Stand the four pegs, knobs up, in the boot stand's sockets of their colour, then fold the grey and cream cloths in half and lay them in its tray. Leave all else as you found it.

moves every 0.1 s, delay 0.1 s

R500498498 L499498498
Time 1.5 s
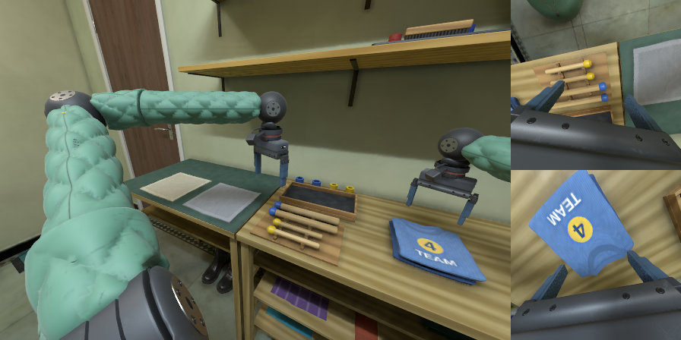C521 R637584371500600500440500580110e654546246 L511562386500600500440500580110e385509369

L499498498 B499502500
B497509500
B493518500
B490527500
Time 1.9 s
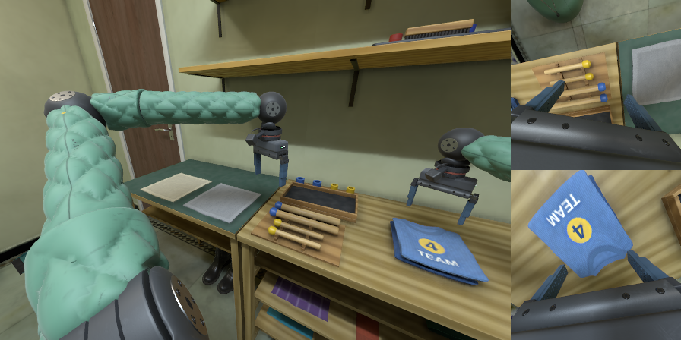C521 R637584371500600500440500580110e654546246 L510561387500600500440500580110e385509369

B487535500
R498498500 B485542499
B483546499
B482549500
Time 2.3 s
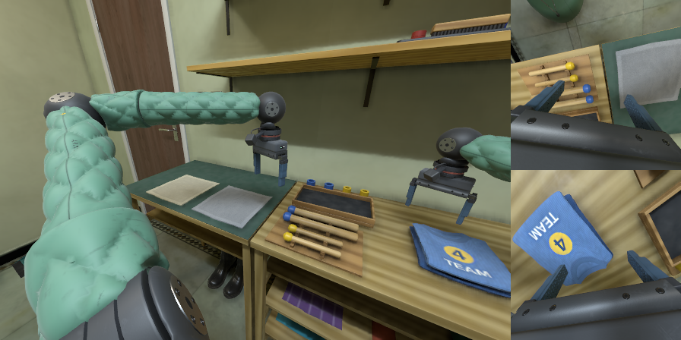C521 R636584371500600500440500580110e656546245 L510562387500600500440500580110e387509368

B482551500
B482551500
B482549500
B484544500
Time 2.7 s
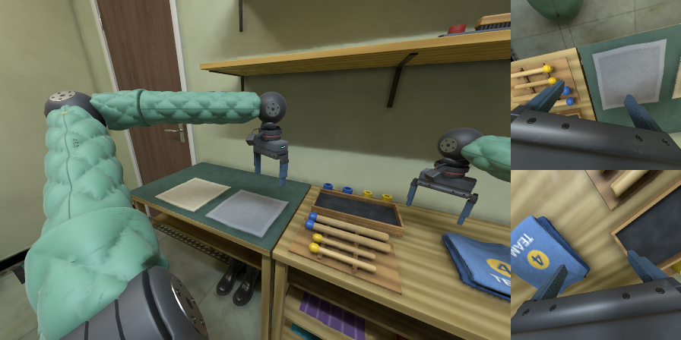C521 R637584371500600500440500580110e657546245 L511562386500600500440500580110e388509368

B487537500
B489531500
B491522500
B495513500
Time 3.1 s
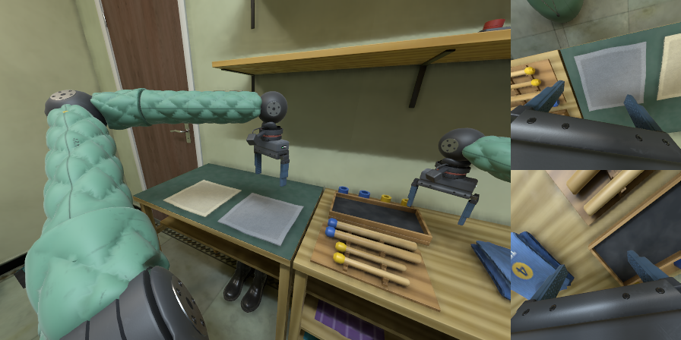C521 R637584370500600500440500580110e656546245 L511562386500600500440500580110e387508368

hold
L501498498
hold
hold
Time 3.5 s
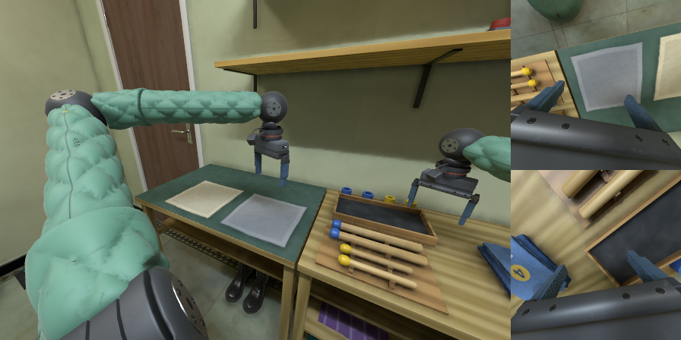C521 R637584370500600500440500580110e655546246 L511561386500600500440500580110e386508369

hold
hold
hold
hold
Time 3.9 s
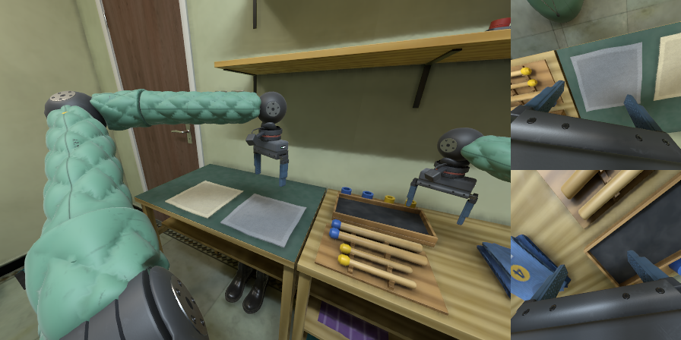C521 R637584371500600500440500580110e654546246 L511562386500600500440500580110e385509369

R495498496499496500460
R489498493498492500460
R482498491497488500460
R479498489496485500500
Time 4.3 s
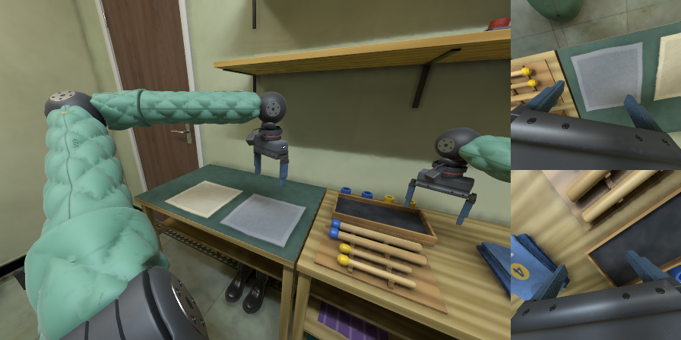C521 R634584369500600498435502576100e654546246 L511562386500600500440500580110e385509369

R476499488496482500460
R475499487496481499468
R475499487495481499500e494496509
R475498487495481500500e493487509
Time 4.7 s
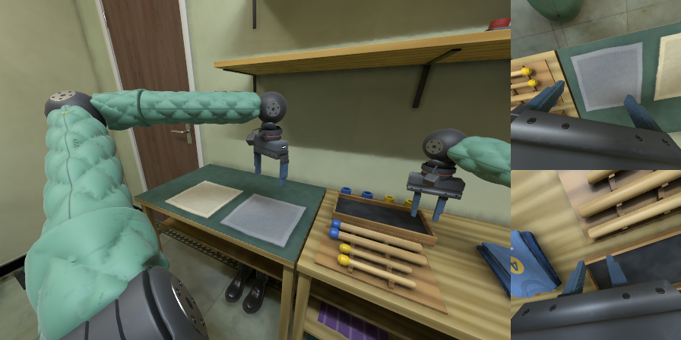C521 R624584365502600492418506557038e654546247 L511562386500600500440500580110e385509369

R475497487495482500500e493481506
R475497487495481500500e493483506
R475498487495481500500e492483507
R476498487495481500500e491481508
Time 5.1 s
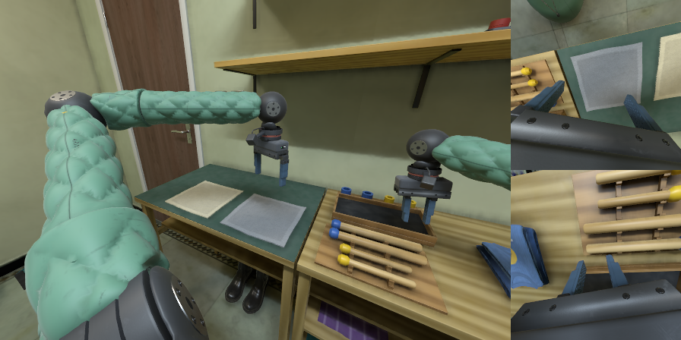C521 R614584360506599486406510532038e652539248 L511562386500600500440500580110e386509369

R476498487495482500500e491484508
R476498488495482500500e490484509
R475499488495481500500e488481509
R475498488496481500500e489484509
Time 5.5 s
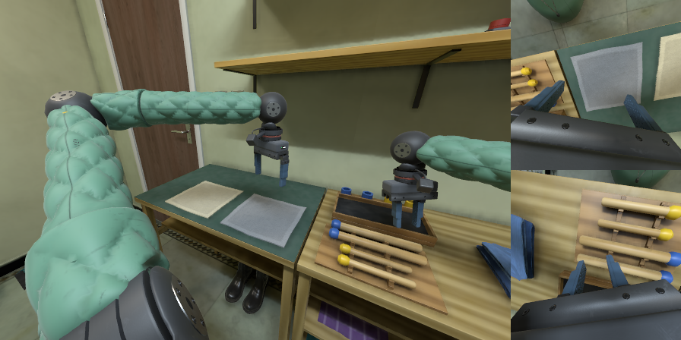C521 R605584355510598481401512506038e650530249 L511562386500600500440500580110e386509369

R475498487496481500500e491492510
R476498487495482500500e490490510
R476498487495481500500e486481510
R476498488495481500500e486484511
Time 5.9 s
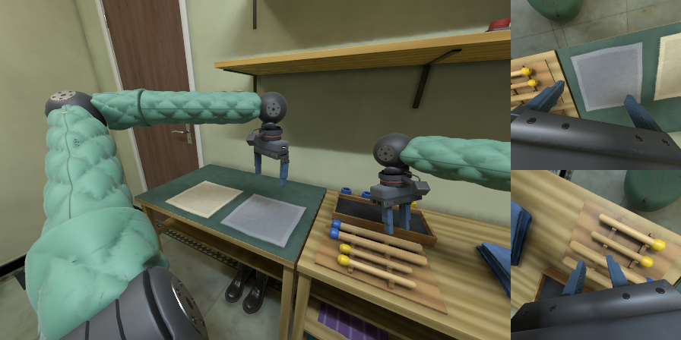C521 R595584351516596478403511478038e646523251 L511562386500600500440500580110e386508369

R476498488495481500500
R476498488495482500500
R476498488496482500500e487489511
R475498488496481500500e482478510
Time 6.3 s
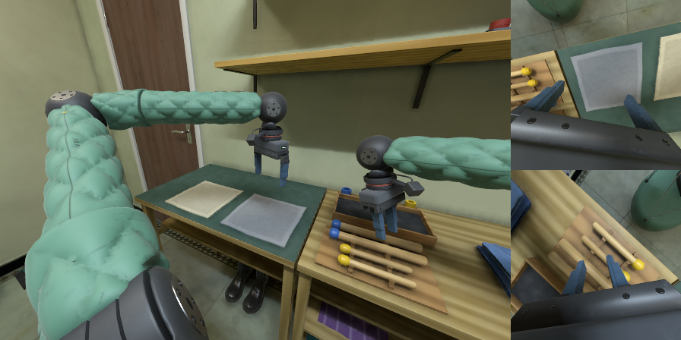C521 R585584346522595477412509453038e643518253 L511562386500600500440500580110e386508369

R475497488495481499500e483482511
R477499489495481499500e488495512
R480504490495481500500e492503512
R485509491495481500500
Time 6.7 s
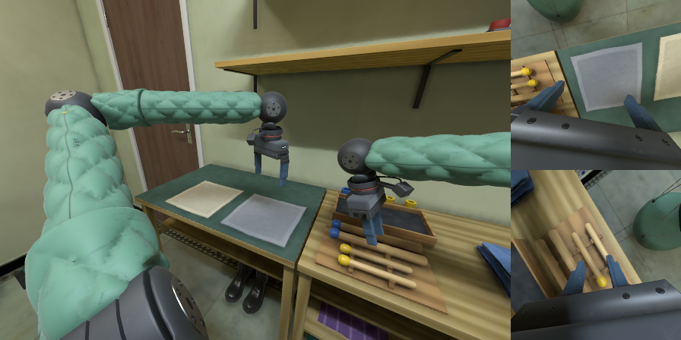C521 R575584342529593478429506430038e637511256 L511562386500600500440500580110e386508369

R493514493496483500500
R498518495496485500500
R502517497497488500500
R502512498498492500500
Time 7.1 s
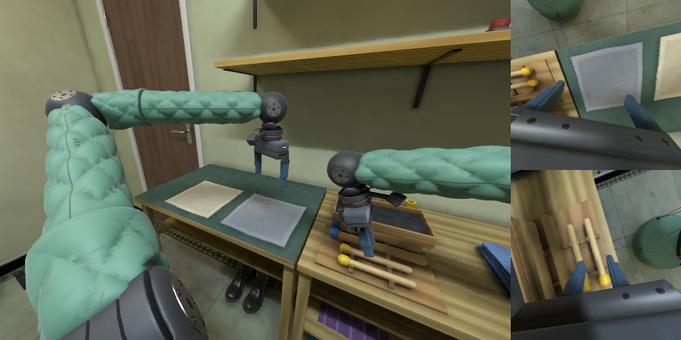C521 R573591340534592479447501415038e636513259 L511562386500600500440500580110e386508369

R501506498499496500500
hold
hold
hold
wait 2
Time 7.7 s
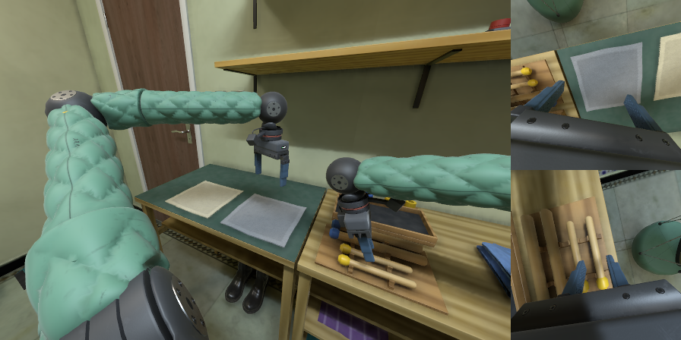C521 R573593340536591480452500413038e637516259 L511562386500600500440500580110e386508369

R499497498
hold
hold
hold
R504509497
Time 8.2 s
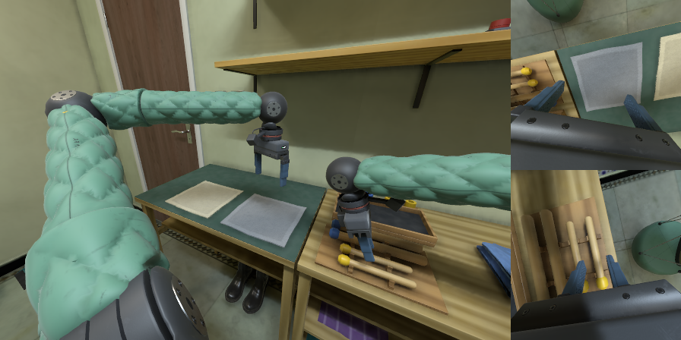C521 R573593340536591480452500413038e637515259 L511562386500600500440500580110e386508369

R508520495e505512501
R512529493501499500500e507516500
R512529493
R511526493
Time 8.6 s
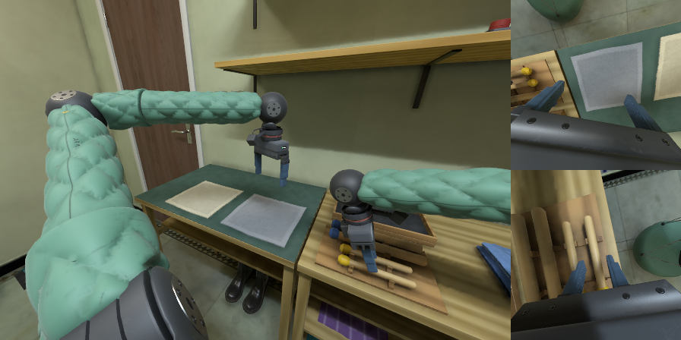C521 R577602338536591481452500412038e639519258 L511562386500600500440500580110e386508369

R508520494500500500500
R504511497
hold
hold
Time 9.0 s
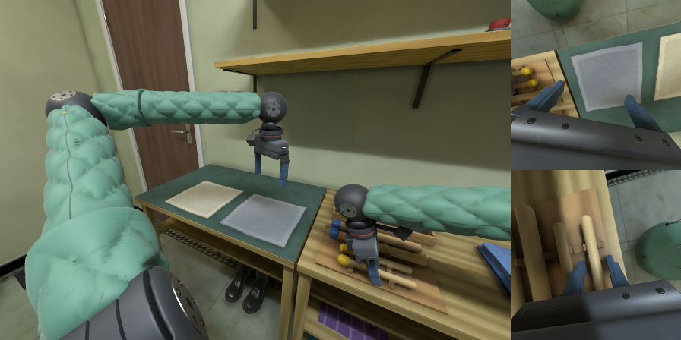C521 R579609337536591481452500412038e641524258 L511562386500600500440500580110e386508369

R500499499500500500462
hold
hold
hold
hold
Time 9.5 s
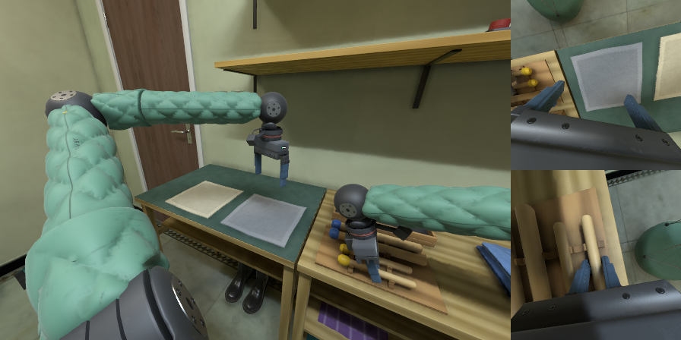C521 R579609337536591481452500412017e642524258 L511562386500600500440500580110e386508369

hold
R500497498
R500487499
R502476501501501500500
R508469507505503502500e503490491
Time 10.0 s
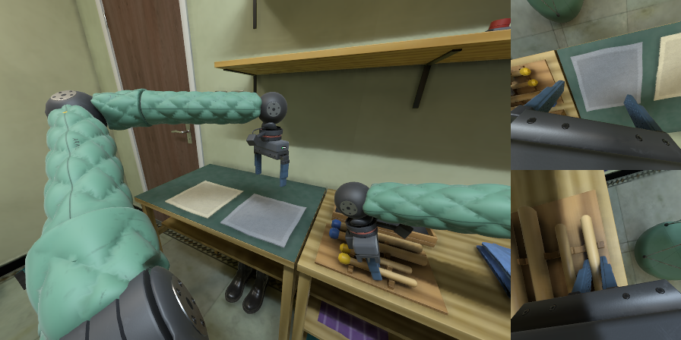C521 R580605337536591481452500412017e641522257 L511562386500600500440500580110e386508369

R515468514509505504500e508492485
R522476521512508506500e512501484
R526485525514509507500e515510484
R528490527516509508500e516514484
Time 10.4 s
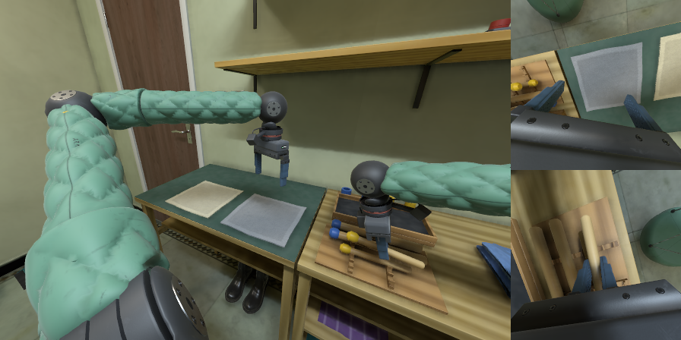C521 R586596344529595490444508417017e645519251 L511561386500600500440500580110e386508369

R528491527516509508500
R528490527516510507500
R528489527516510507500
R527490527515509507500e511517490
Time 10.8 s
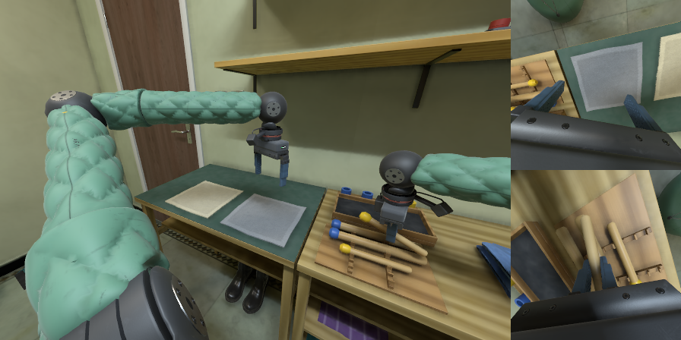C521 R598592355518598508432518429017e651524243 L511562386500600500440500580110e386509369

R528489528516509508500e510517491
R528489527516509508500e509517492
R529488527516510508500
R528488528516510508500
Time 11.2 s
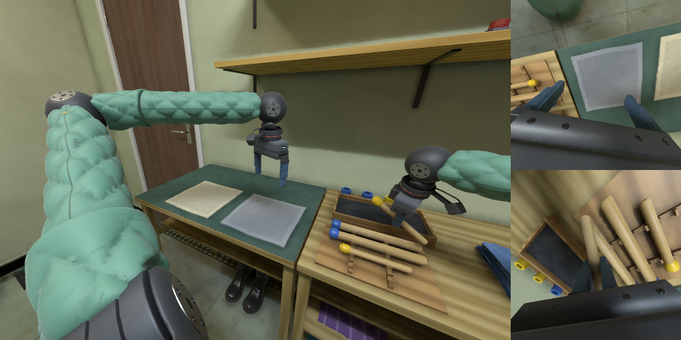C521 R609589367509596527422524443017e656530238 L511562386500600500440500580110e386509369

R528488528516510507500
R529488527516509507500e506519496
R529488527516509507500e505519497
R529487527516509508500e504520499
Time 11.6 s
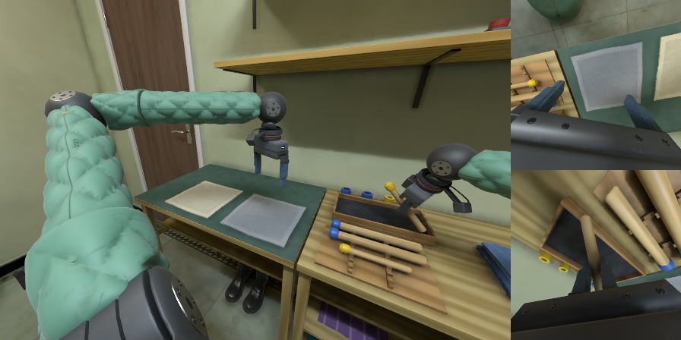C521 R621585379504589546412525459017e659537234 L511562386500600500440500580110e385509369

R529487527516510508500e503522501
R529487526516510507500e502522503
R529487526515510507500e500520506
R528487526515509507500e499521508
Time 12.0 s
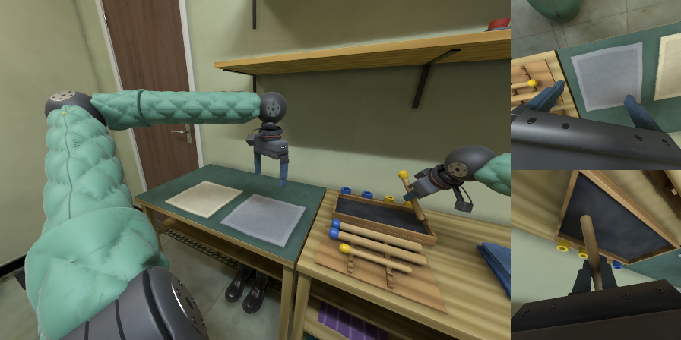C521 R633580391503577564405522478017e661544233 L511562386500600500440500580110e385509369

R529487527516509507500e498520509
R529487526516509507500
R529487525516510508500
R528488525515510507500
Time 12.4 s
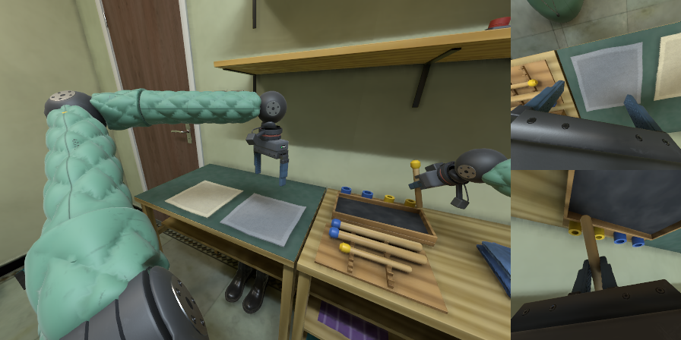C521 R645575402505562578401515494017e661550234 L511561386500600500440500580110e385509369

R527493525515509507500e493522516 Le505500505
R523499524513508506500
R517505521511506505500
R512509518509505504500
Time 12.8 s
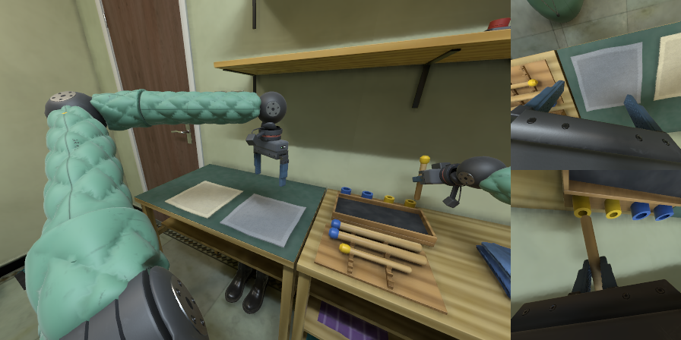C521 R656574413509547588400505508017e660558238 L511562386500600500440500580110e385509369

R509510514507504503500
R504505508
hold
R500497498501501500500
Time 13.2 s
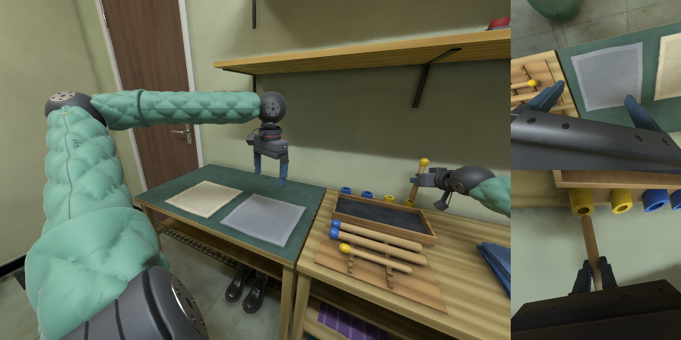C521 R659578418512541591401500513017e657566242 L511562386500600500440500580110e385509369

hold
R499499498500500500500
hold
hold
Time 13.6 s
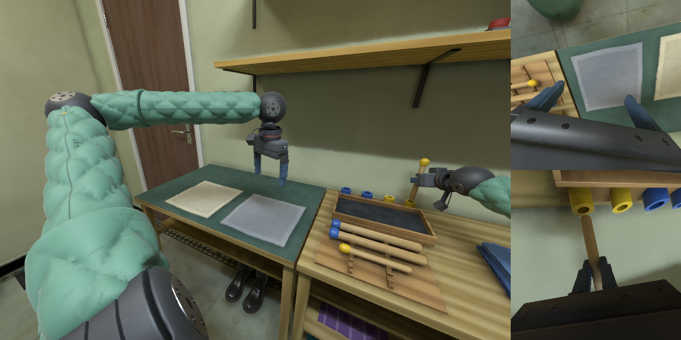C521 R659578418512540591401500513017e658566242 L511562386500600500440500580110e385509369

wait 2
R500497498
hold
R499497499
R499498499
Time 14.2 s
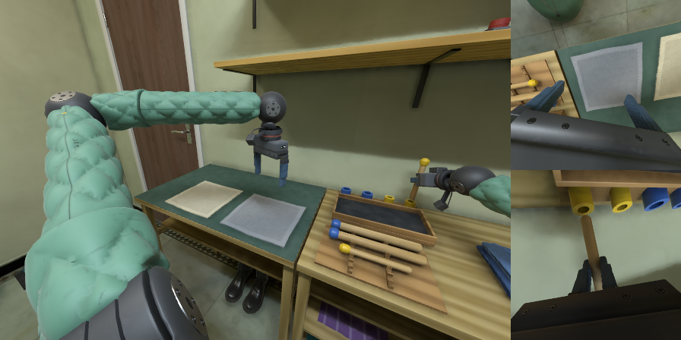C521 R659577418512541591401500513017e658566242 L511562386500600500440500580110e385509369

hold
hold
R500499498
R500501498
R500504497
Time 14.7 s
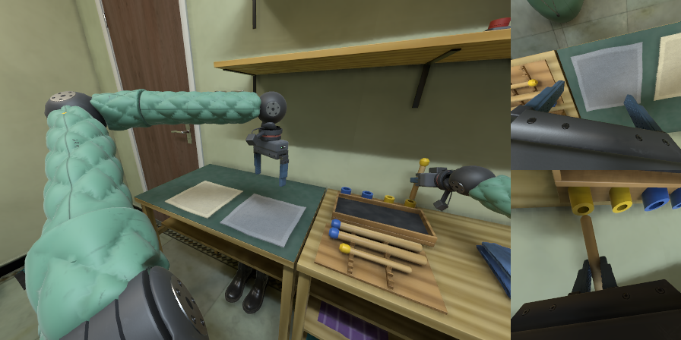C521 R659577418512541591401500513017e658566242 L511562386500600500440500580110e385509369

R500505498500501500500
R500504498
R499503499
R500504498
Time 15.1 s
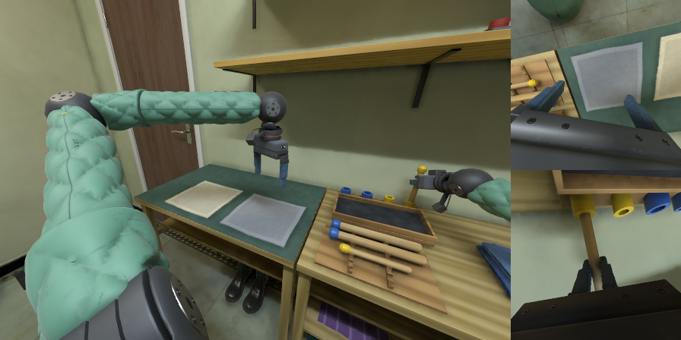C521 R659580418513541590401500514017e658567242 L511562386500600500440500580110e385509369

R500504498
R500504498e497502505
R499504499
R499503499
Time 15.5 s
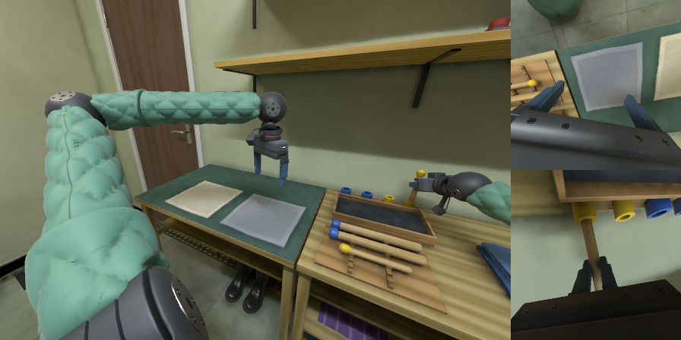C521 R659582418513541590401500514017e658569241 L511562386500600500440500580110e385509369

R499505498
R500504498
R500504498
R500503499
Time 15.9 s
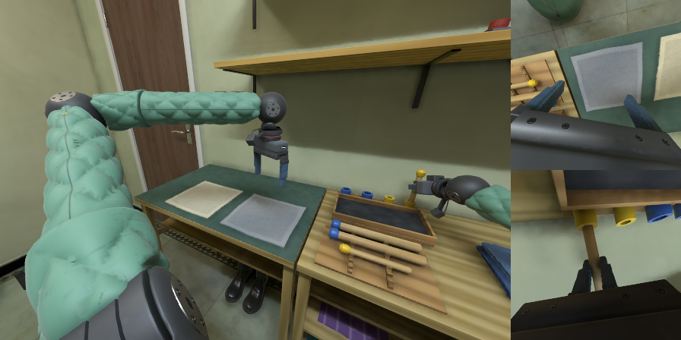C521 R659585418513541590401500514017e658570241 L511562386500600500440500580110e385509369

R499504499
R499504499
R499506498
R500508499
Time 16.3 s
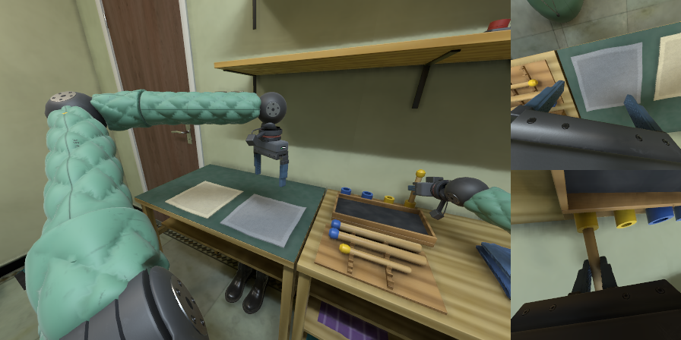C521 R659586418513540591401501514017e658571242 L511562386500600500440500580110e385509370

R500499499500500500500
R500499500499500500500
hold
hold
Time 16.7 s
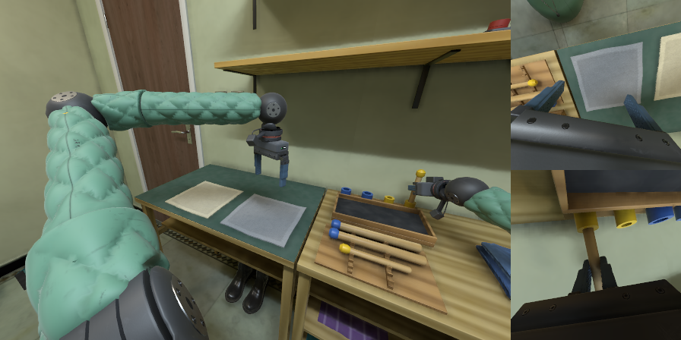C521 R659586418513541590401500514017e657571242 L511562387500600500440500580110e386509370

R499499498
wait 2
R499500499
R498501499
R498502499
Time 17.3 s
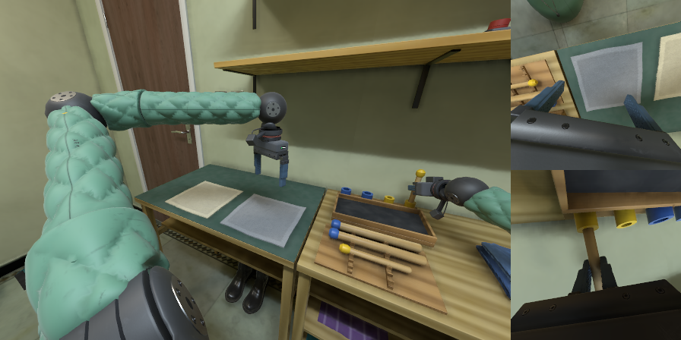C521 R659586418513540591401501514017e657571242 L511562386500600500440500580110e385509369

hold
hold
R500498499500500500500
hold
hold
